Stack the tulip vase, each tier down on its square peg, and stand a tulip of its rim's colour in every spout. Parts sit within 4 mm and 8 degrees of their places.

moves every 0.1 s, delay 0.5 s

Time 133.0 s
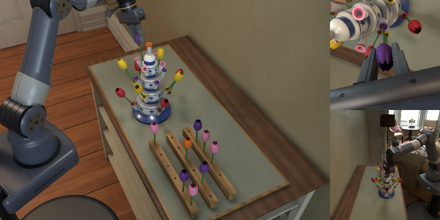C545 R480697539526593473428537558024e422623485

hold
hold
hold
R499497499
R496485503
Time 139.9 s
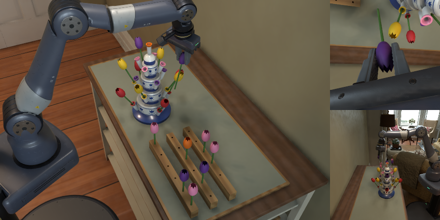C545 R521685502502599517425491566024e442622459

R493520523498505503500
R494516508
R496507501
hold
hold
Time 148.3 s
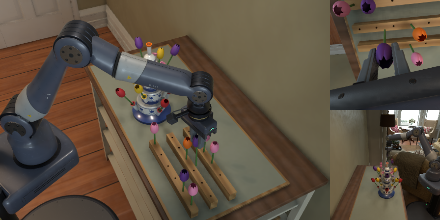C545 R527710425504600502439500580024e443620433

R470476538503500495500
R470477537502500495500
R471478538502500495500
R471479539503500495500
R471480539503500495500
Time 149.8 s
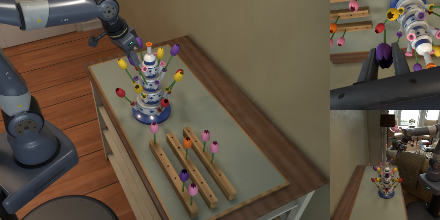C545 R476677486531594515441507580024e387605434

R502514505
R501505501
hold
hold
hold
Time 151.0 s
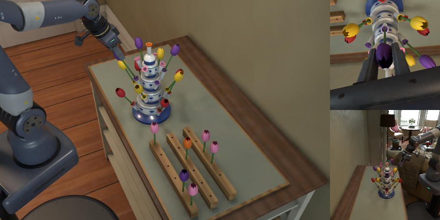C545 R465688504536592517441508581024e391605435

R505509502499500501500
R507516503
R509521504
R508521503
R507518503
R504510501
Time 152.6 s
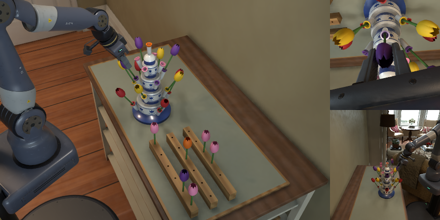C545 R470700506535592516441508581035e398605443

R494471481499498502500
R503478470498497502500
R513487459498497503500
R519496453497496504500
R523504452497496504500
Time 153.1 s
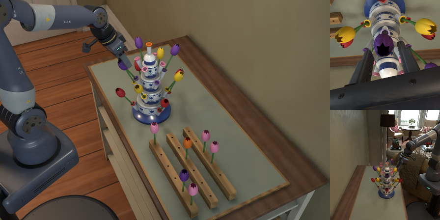C545 R467694505535592516441508580042e393605438

R525510454497495504500
R526515455496495504500
R528517455496495504500
R528519456496494504500
R527519457496494504500
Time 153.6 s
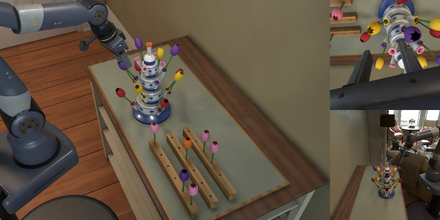C545 R472686486529594515436507576046e387605434

R527521457496494505500
R527521458496494505500
R527521458496494504500
R526520458496495504500
R526521458496495504500
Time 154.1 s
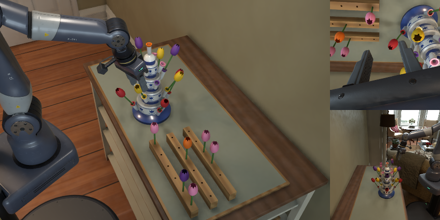C545 R487694462520597513428506569046e401605439

R526522459496494504500
R526522459496495504500
R526523458496495504500
R525524459496495504500
R522527462497496503500
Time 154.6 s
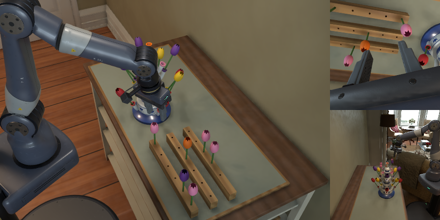C545 R502705440510599509420503560046e422610436

R519531466497496502500
R514534475498497502500
R507536487
R502534496499499500500
R499528500
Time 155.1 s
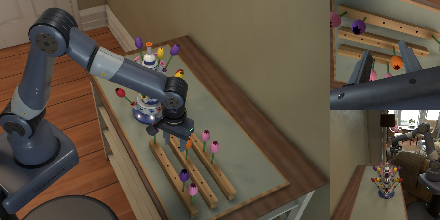C545 R516718418501600503414500552046e443620428

R499519501
R499508501
hold
hold
R499499500
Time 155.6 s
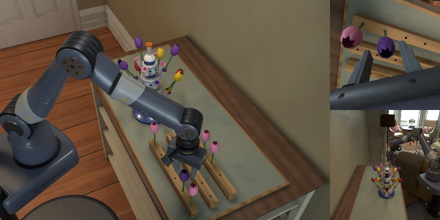C545 R521737409498600501412498548046e454630424

hold
hold
R498499501
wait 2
R499499500
hold
R499499500500500500476
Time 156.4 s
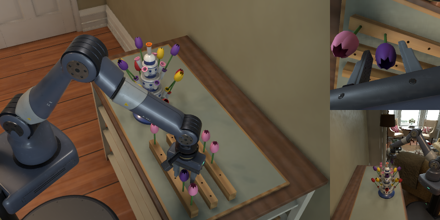C545 R521740409499600501412499548046e455631424

hold
hold
hold
hold
hold
R499497500
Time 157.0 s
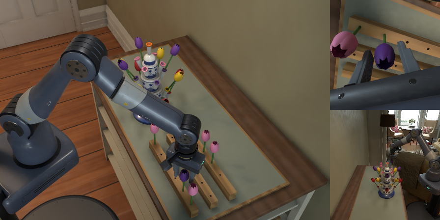C545 R520740409499600501412499548034e455630424

R500484500
R500469500500500500497
R499458501
R499454504501501500500
R497457515502501501500
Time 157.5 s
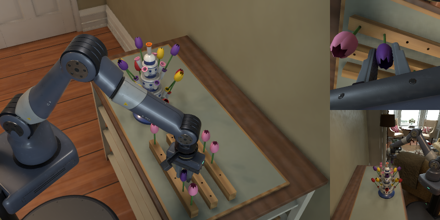C545 R520740409499600501412499548025e455630424

R494460527504502503500
R492465537505503503500
R491469542505503503500
R491472543506503504500
R491472546507503504500
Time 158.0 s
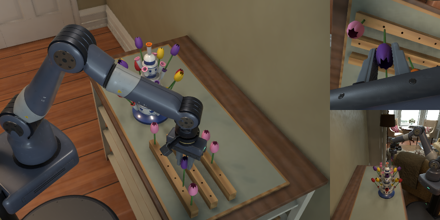C545 R520721410499600502413498549025e448624425

R491474545507504504500
R491475547507504504500
R491476546507504504500
R491476547507504504500
R490478547507504504500
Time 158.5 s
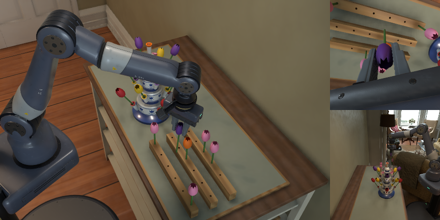C545 R516702433492599512416487553025e440618433

R490480550507503504500
R490483549507503503500
R490486550506503503500
R489493549505503503500
R489501547505503503500
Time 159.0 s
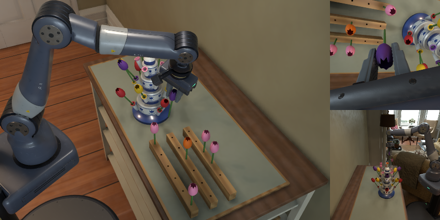C545 R511690456487596524421475557025e437616439

R490509534504502502500
R493514521503501501500
R496511510
hold
R499500500
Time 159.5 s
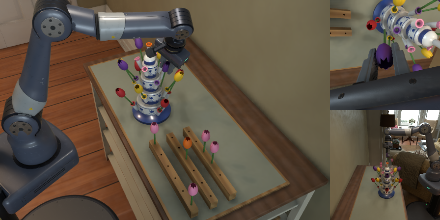C545 R505684485482592535427464558025e434615447

hold
R499500499
R499504501
R498509503500500501500
R496515506
R495520508
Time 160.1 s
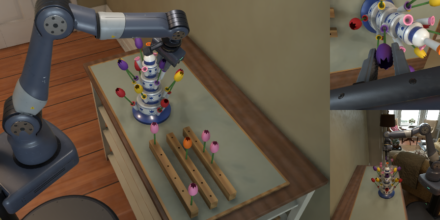C545 R503688491482591537428462558025e434615448

R495521508
R497518506
R498509503
hold
R499500500
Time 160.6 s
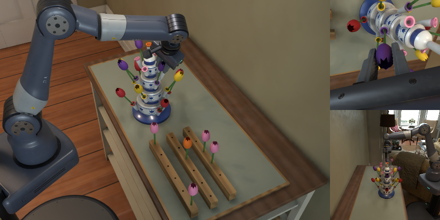C545 R502695494481591537428461558025e435616450

hold
hold
hold
R499500500500500500517
hold
hold
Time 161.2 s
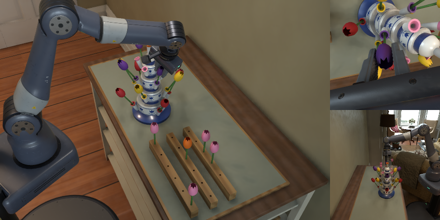C545 R501700496481591537428461558025e436617451

hold
R501492496
R503480491
R504474484500500499500
R502478477501499496500
R498491469501499493504
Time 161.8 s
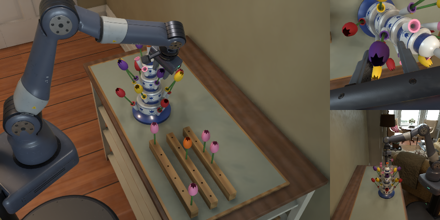C545 R501700496481591537428461558042e436617451

R493506461502499491500
R490518459502498489500
R488527462502497487500
R488533466502497486500
R488536470502498486500
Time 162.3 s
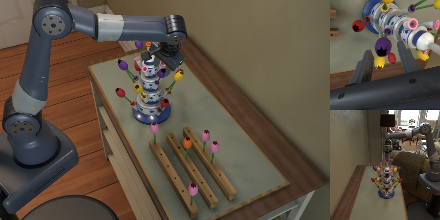C545 R502691488484591538426464557043e433615448

R489539472502498486500
R490541475502498486500
R493542480502498487500
R495544486502498489500
R500542495501498492500
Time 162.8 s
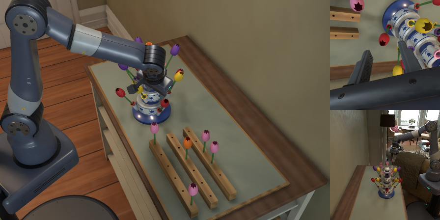C545 R496706466506590543417481552046e421609439

R505536506500499495500
R507529513
R506523513
R504515508
R502506504
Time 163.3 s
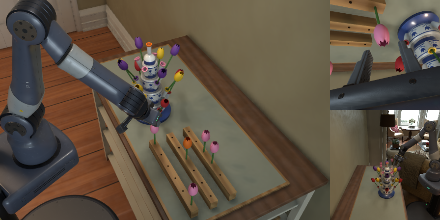C545 R493728457523585547413497549046e428612434

hold
hold
hold
R500500500500500500477
hold
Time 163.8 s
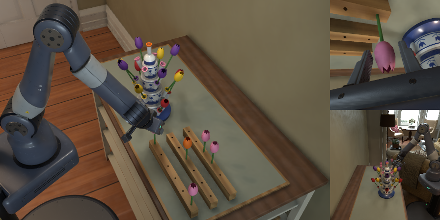C545 R496739462524585547413498549046e438617436

hold
R499499500
hold
hold
R500491500
R500476500
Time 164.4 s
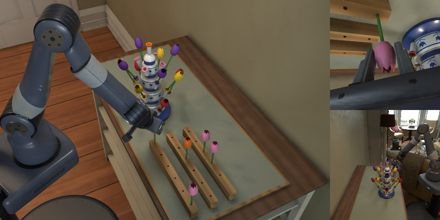C545 R496739462525585547413498549031e438617436

R499461500500500500496
R499452501
R496451505498501501500
R492452513497502501500
R489458522496502501500
